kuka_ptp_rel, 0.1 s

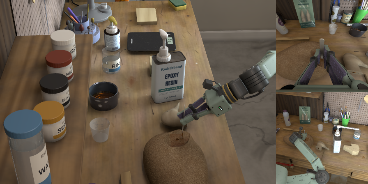R joints 80 95 -62 132 -112 77 57, 729 -84 1049, 81 -2 -59, -3 -100 0, 8. Torso joints 611. Base. Camera 951 1032 1980, -5 -80 -59, -100 7 0

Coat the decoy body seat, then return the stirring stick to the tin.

PTP_REL {A1 -0.82, A2 0.38, A3 -0.14, A4 0.10, A5 -0.28, A6 0.38, A7 0.95}
GRIP(0.0)
